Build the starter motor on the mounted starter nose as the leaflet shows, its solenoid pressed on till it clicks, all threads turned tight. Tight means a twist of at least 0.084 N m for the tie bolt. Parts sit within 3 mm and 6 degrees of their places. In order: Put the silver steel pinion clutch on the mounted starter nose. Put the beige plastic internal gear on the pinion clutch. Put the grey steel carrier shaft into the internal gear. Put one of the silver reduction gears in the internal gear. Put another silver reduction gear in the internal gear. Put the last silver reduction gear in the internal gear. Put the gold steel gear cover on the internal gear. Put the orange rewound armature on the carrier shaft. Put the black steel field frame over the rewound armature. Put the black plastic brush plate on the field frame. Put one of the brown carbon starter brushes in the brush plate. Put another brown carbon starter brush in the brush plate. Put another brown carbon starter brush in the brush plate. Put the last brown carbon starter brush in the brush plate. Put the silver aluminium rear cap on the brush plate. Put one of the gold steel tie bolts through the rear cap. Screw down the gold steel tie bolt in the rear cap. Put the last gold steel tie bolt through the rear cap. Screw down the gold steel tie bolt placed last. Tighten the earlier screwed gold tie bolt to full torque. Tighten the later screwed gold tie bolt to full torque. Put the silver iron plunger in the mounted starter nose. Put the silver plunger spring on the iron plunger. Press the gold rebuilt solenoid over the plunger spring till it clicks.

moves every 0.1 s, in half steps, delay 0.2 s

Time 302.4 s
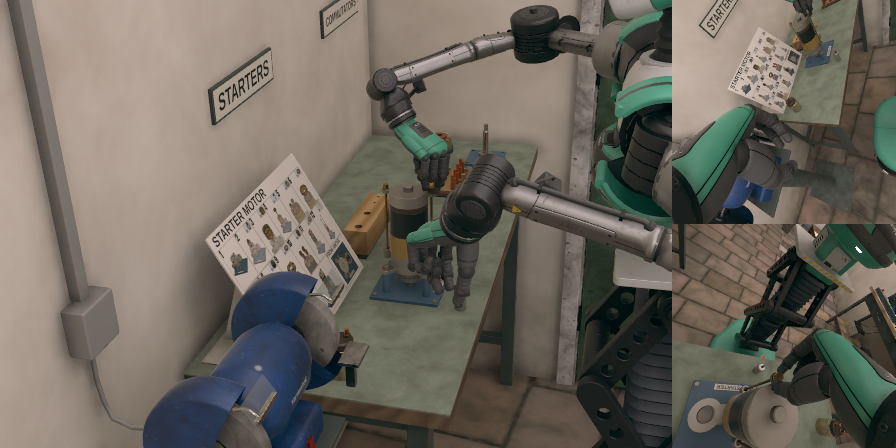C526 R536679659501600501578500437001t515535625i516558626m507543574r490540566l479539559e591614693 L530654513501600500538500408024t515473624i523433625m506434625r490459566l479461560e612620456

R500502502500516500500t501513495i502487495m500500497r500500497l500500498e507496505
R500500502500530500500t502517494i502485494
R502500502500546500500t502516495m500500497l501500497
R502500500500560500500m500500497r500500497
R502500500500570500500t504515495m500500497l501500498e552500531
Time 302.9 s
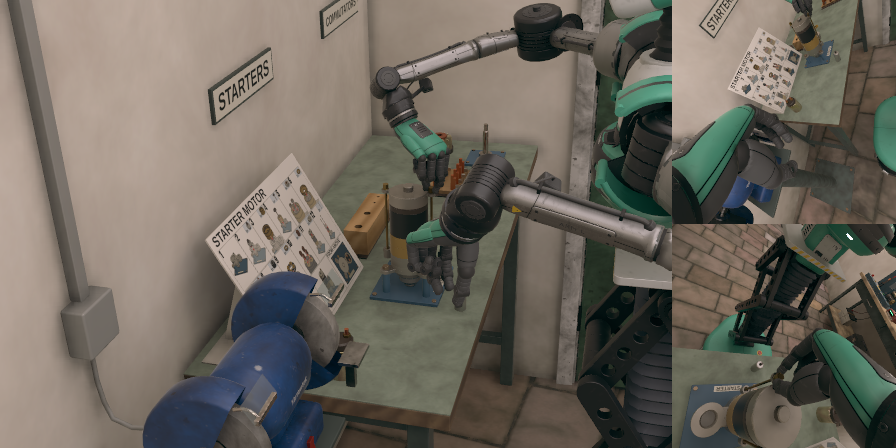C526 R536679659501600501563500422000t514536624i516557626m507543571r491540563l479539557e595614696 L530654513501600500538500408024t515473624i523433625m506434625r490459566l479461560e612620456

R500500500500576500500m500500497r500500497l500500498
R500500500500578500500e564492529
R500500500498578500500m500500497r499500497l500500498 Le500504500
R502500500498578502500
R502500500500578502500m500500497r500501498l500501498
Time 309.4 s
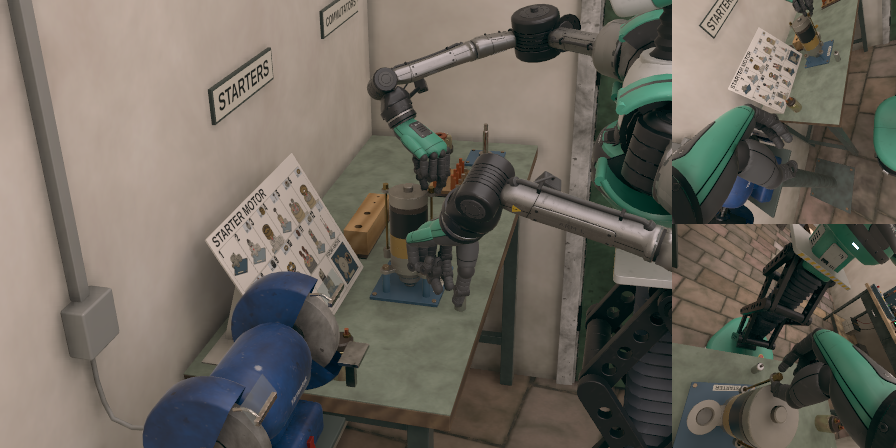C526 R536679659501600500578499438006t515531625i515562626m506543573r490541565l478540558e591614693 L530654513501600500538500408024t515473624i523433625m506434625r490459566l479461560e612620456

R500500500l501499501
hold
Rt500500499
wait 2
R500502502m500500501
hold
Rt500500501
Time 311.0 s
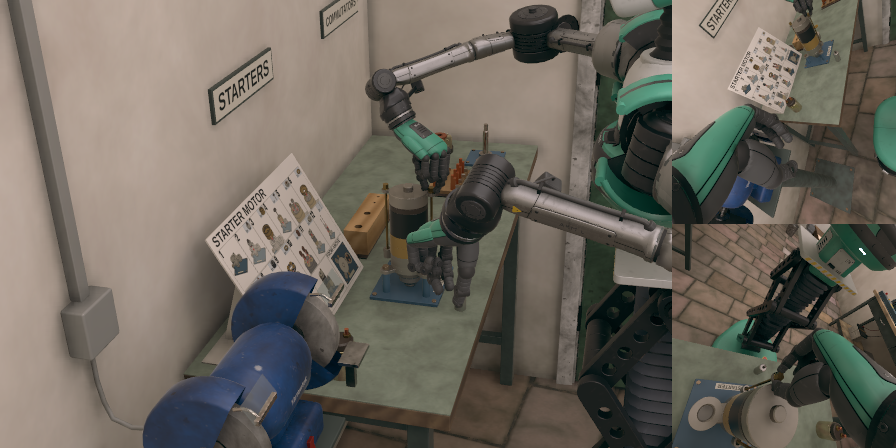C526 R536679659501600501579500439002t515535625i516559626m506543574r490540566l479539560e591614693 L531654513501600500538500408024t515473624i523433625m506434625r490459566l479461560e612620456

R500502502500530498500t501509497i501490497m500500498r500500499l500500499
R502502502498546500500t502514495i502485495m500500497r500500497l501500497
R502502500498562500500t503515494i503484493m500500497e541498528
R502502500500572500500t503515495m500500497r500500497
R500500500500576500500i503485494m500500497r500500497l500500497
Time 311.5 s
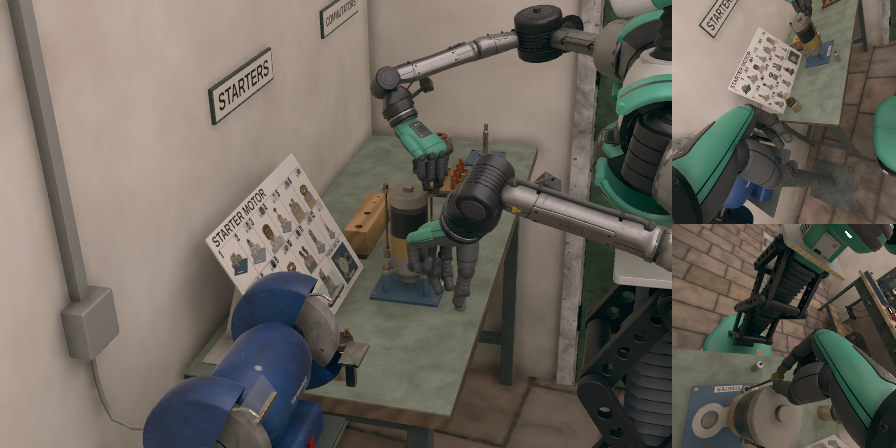C526 R537679659501600501561500420000t514536625i516557626m506543572r490540564l479539558e597614697 L530654513501600500538500408024t515473624i523433625m506434625r490459566l479461560e612620456

R500500500500578500500t504515495i502486495m500500497
R500500500498580500500m500500497r500500497e569494529
R502500500498578502500m500500497r500500497l500501498
R500500500500578502500
R500500500500578500500m500500497r499501498l500501498
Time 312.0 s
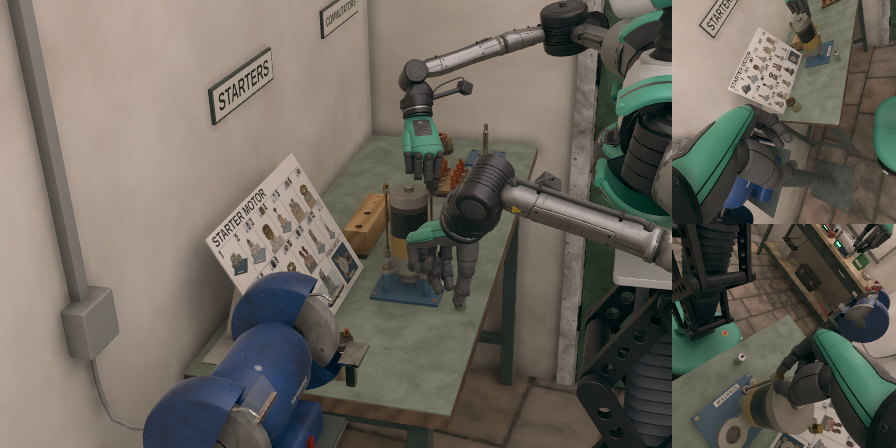C526 R536679659501600501495501400000t514536624i516557626m506543568r491540560l479539554e614614704 L530654513501600500538500408024t515473624i523433625m506434625r490459566l479461560e612620456

R500500500500578500500
R500500500500576500500
R500500500500576500500t504515495m500501498r500501498l500501499e543490505 Le498500500
R500500500500578500500
R500500500500578500500
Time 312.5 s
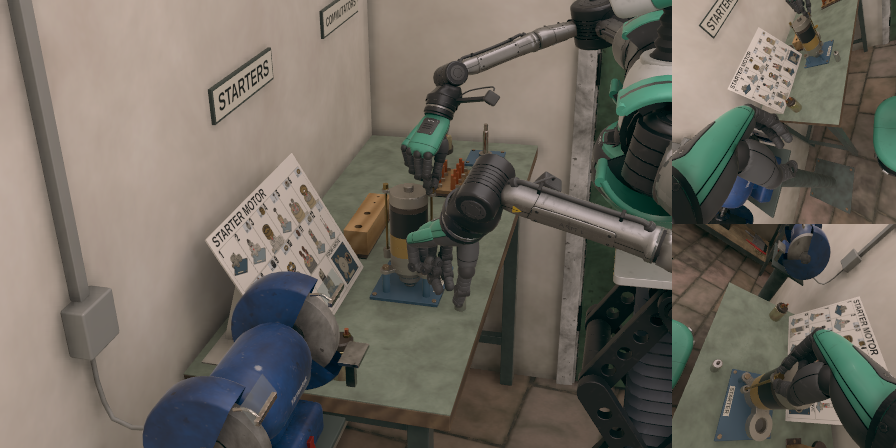C526 R536679659501600501431502428000t514536624i516557626m506544565r490541558l479540552e627613707 L531654513501600500538500408024t515473624i523433625m506434625r490459566l479461560e612621456

R500500500500578502500
R500500500500578500500r500502499
R500500500500580500500
R498500500500580500500e461496496
R498502500502580500500
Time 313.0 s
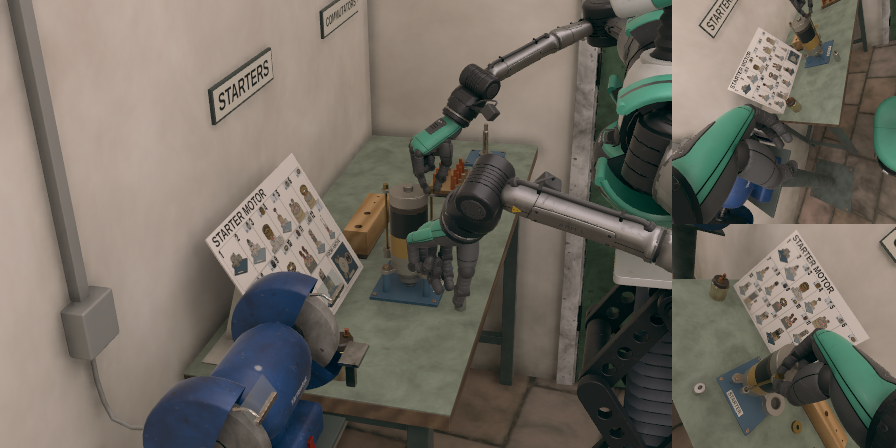C526 R536679659501600500401501490000t514536624i516557626m506545563r490543556l478541551e629613708 L531654513501600500538500408024t515473624i523433625m506434625r490459566l479461560e612621456

R500502502502578500500
R500502502502578498500e428492486
R500502502500580498500
R500502502502580498500
R500502502502580498500e418498467
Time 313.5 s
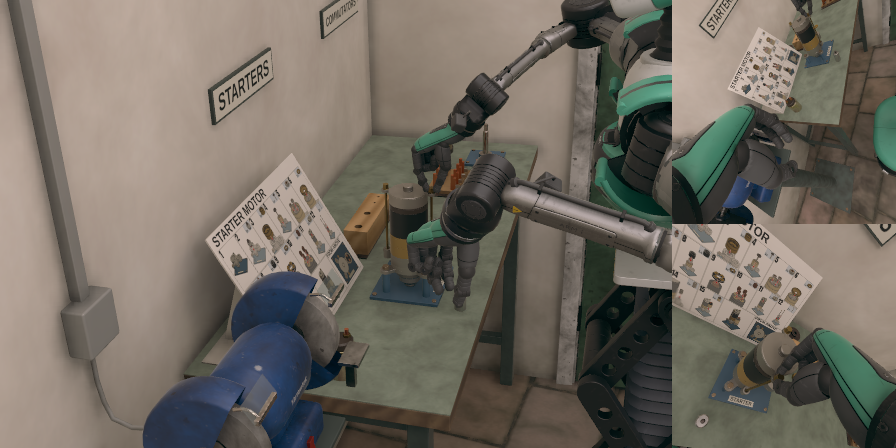C526 R536679659500600500418500557000t514536624i516556626m506545563r490543555l478541551e613611704 L531654513501600500538500408024t515473624i523433625m506434625r490459566l479461560e612621456

R500502502502578498500
R500502502500578498500
R500502502500576498500e442510466
R500502500500568498500t505516494i502487495e448502465
R500500500500556498500e461488472
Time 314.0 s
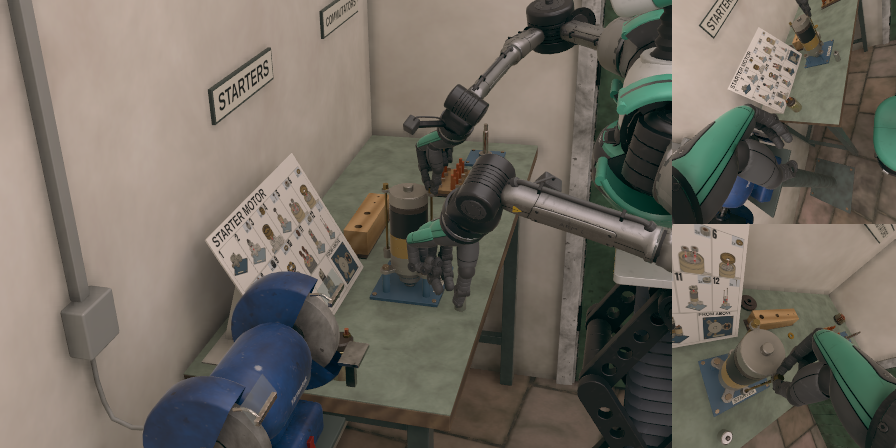C526 R536679659499600501476499597000t514535624i516556625m506545563r490543555l478541551e596612696 L531654512500600500538500408024t515473624i523433625m506434625r490459566l479461560e612620456

R502500500500540498500e476484482
R502500500500524498500
hold
Re498490498
R500500500500500500500
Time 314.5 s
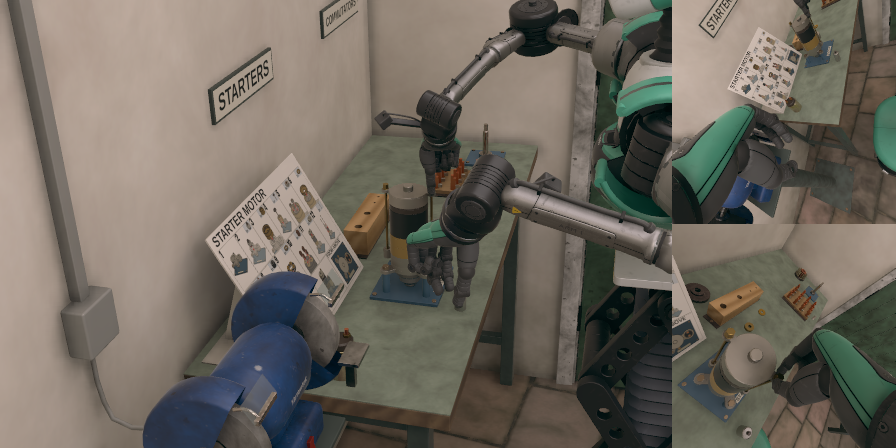C526 R536679659500600501514499599000t516536624i516556626m506545563r490543555l478541551e590610692 L530654513501600500538500408024t515473624i523433625m506434625r490459566l479461560e612621456

hold
Rt503512497i502490497
R500500502500496500500t501504499i501496499
R500500502500492500500t500499500i500501500
R500500502500488500500t500499500
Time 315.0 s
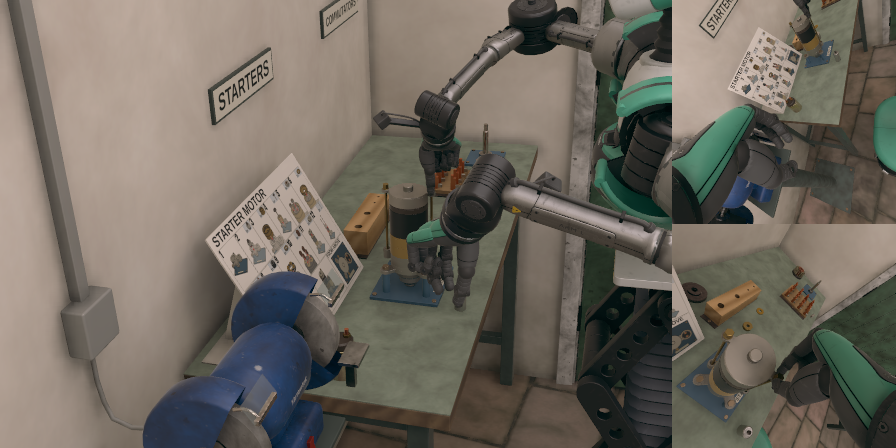C526 R536679659500600501513499599000t516535625i516557626m506545563r490543555l478541551e590609691 L530654513501600500538500408024t515473624i523433625m506434625r490459566l479461560e612621456

R500500500500484500500t500499500i499502500
R500500500500474500500t500498500i499502500
R500500500500462500500t500497500i499503500
R500500500500442500500
R500500500498424500500t500499500i500503500m500500502r500499502l500499502e554486532
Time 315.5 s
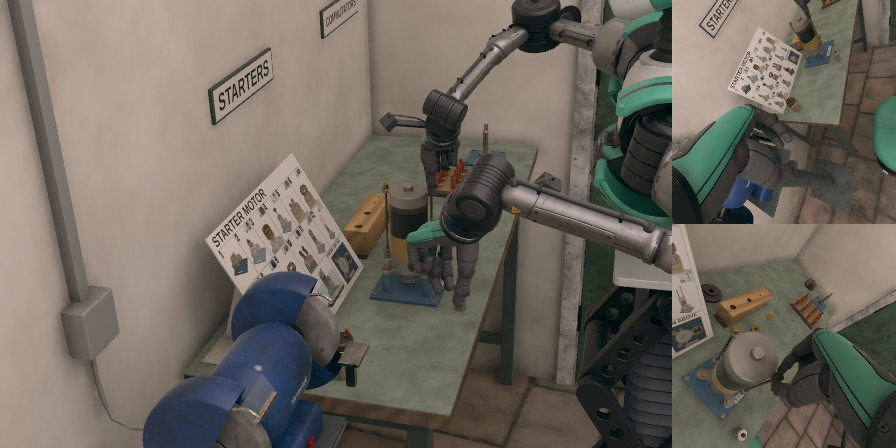C526 R536679659500600501492499600005t516532625i516559626m506545563r490543555l478541551e593608694 L530654513501600500538500408024t515473624i523433625m506434625r490459566l479461560e612621456

R500498502498408500500m500499505l500499504
R498498500498400502500t500501500i500502500
R496502498500396500500i500503500m500499503r500499502l500500502e597506540
R496502498500394500500l501500501
R498502498498394500500m500500501r500500502
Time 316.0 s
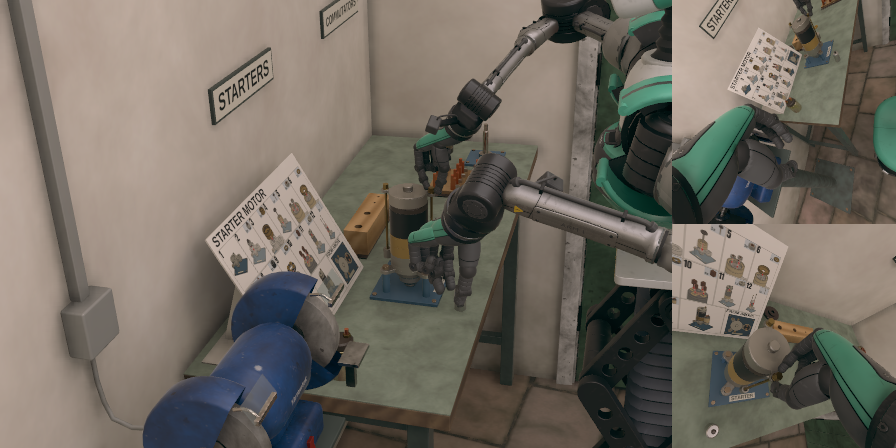C526 R536679660501600501422500562006t516531625i516561625m506543568r490542558l478540555e612607704 L531654513500600500538500408024t515473624i523433625m506434625r490459566l479461560e612621456

R502502500498398500500i499502500r500500502
R502502502498408500500e555502506
R502502502498416500500
R498502500498422500500
R498502500500424500500i500500501
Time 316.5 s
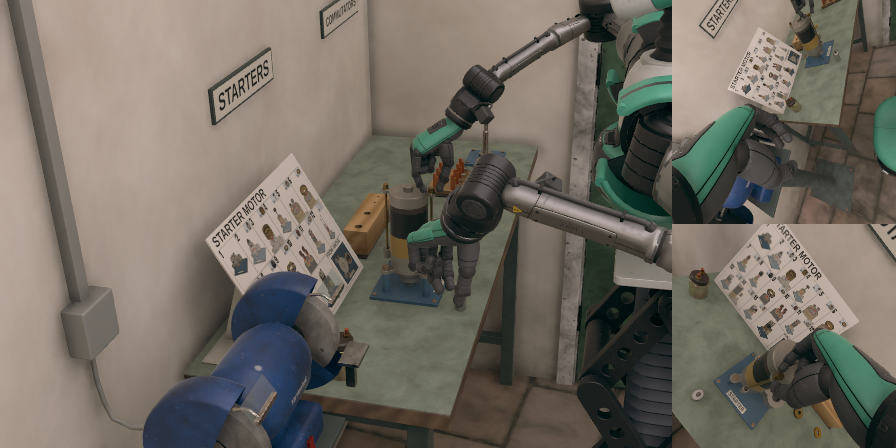C526 R536679659501600501402501478007t516532625i515563625m507544569r490542560l479540555e630609707 L531654513501600500538500408024t515473624i523433625m506434625r490459566l479461560e612621456

R498502502500422500500
R500502500500416500500e470520499 Le500500502
R500502498498410498500
R500502500498404498500
R500500500500398500500m500500502r500499502l500499501
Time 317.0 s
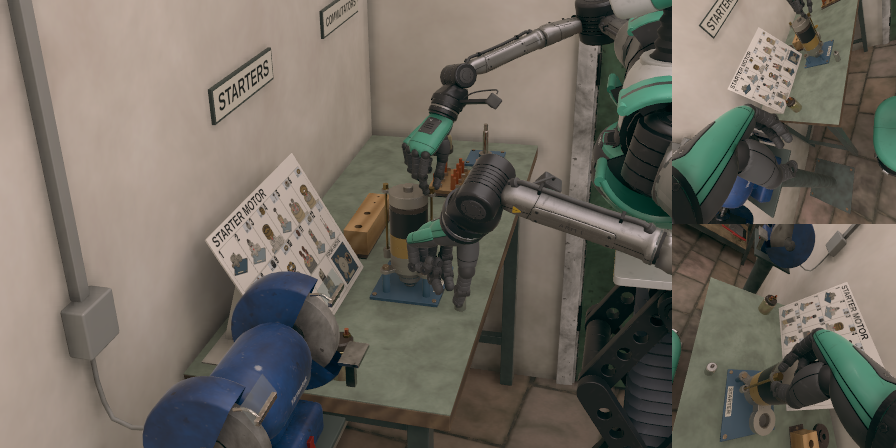C526 R536679659501600501443501418007t516532625i515563626m507543569r490542561l479540555e624612707 L531653513500600500538500408024t515473624i523433625m506434625r490459566l479461560e612621456

R500498498500396500500i500499500r500499503l500499502
R500498498500394500500m500500502r500498503l500499503e414502469
R500498498500398500500m500500502r500500502
R500498500500404500500m500500502r500500502
R500500500500416500500t497500499i500500499m500500502l501500501
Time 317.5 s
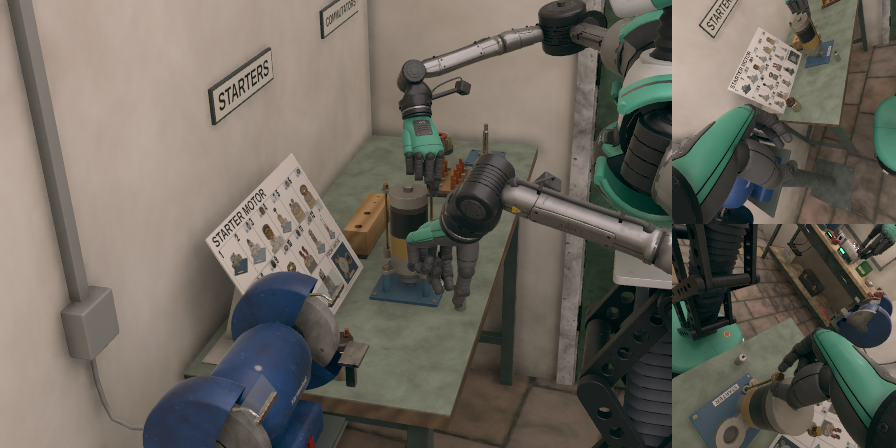C526 R537679659501600500532500405006t518532625i515562626m507543571r490540564l478539558e603614700 L531654513501600500538500408024t515473624i523433625m506434625r490459566l479461560e612621456

R500500500502432500500m500500502e448490467
R500502500502452500500r500500501
R500500502502470500500
R502502502502484500500
R500500502502492500500t500500501
